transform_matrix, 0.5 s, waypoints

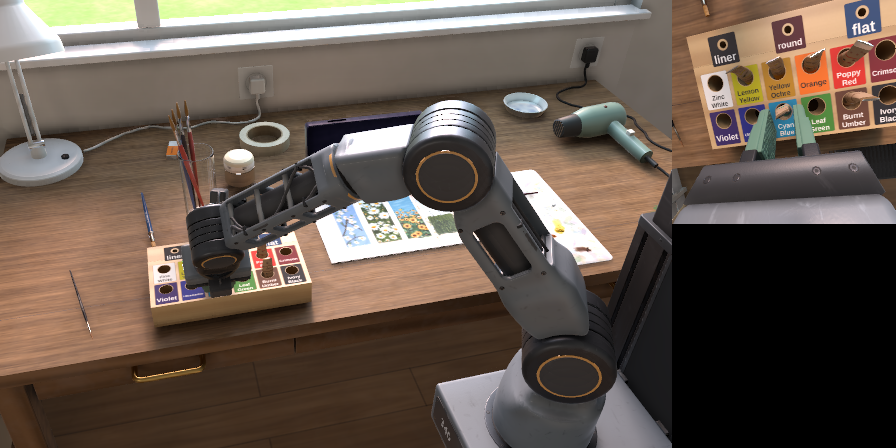R 474 -323 68, -2 -53 -85, -100 2 1, 25. Base. Camera 524 496 794, -23 -76 -61, -96 27 3
matrix: -0.010 -1.000 -0.019 0.474 -0.848 0.019 -0.530 -0.323 0.530 0.011 -0.848 0.068; gripper: 0.025
base: 0.000 0.000 0.000

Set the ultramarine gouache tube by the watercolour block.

matrix: -0.012 -1.000 -0.021 0.447 -0.851 0.021 -0.524 -0.347 0.524 0.012 -0.851 0.148
